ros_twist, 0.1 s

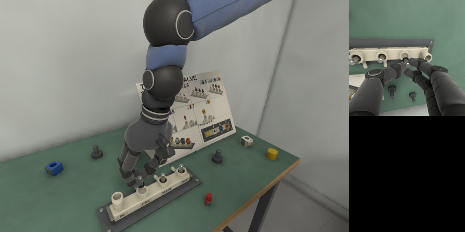R 706 -41 94, 20 14 -97, 23 96 18, 0, tips 0 -13 176, 15 13 178, -15 4 176. Base. Camera 412 152 439, 60 -66 -45, -73 -68 2

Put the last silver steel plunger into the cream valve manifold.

twist: {linear: {x: -0.007, y: 0.001, z: -0.023}, angular: {x: 0.00, y: 0.00, z: 0.00}}
gripper: {position: 0.000}
thumb: {thumb_x: 0.000, thumb_y: 0.000, thumb_z: 0.000}
index: {index_x: 0.000, index_y: 0.000, index_z: 0.000}
middle: {middle_x: 0.000, middle_y: 0.000, middle_z: 0.000}
cmd_vel: {linear: {x: 0.000, y: 0.000}, angular: {z: 0.00}}
